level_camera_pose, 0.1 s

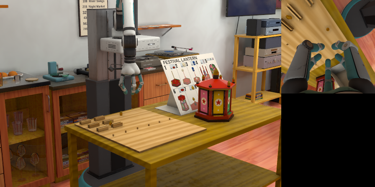R -54 466 1959, 1 100 0, 79 -1 61, 43, tips 0 -30 146, 28 -9 147, 17 24 147, -17 23 146, -28 -9 146. Base. Camera 605, 0 24 97, 100 0 0
R487616740501600500579499561043t500500500i500500500m500500500r500500500l500500500 B500500500

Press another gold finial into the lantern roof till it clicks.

R478625739500600500582500558043t500501500
